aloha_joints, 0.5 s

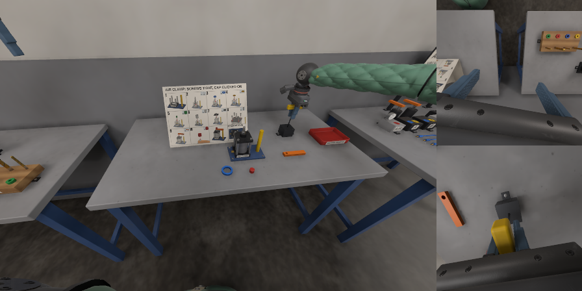R joints 107 45 -111 87 -78 81 -63, 882 -311 122, 0 0 -100, 98 22 0, 17. L joints 13 121 2 100 123 -98 10, 546 655 448, 0 0 -100, 0 100 0, 110. Torso joints 580. Base. Camera 145 11 508, 76 8 -65, 10 -99 0
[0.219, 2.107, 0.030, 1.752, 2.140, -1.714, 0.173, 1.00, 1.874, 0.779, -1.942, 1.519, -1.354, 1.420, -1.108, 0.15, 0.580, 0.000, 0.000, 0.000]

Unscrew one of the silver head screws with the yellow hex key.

[0.217, 2.107, 0.031, 1.752, 2.141, -1.714, 0.173, 1.00, 1.917, 0.773, -1.937, 1.506, -1.322, 1.462, -1.118, 0.00, 0.580, 0.000, 0.000, 0.000]
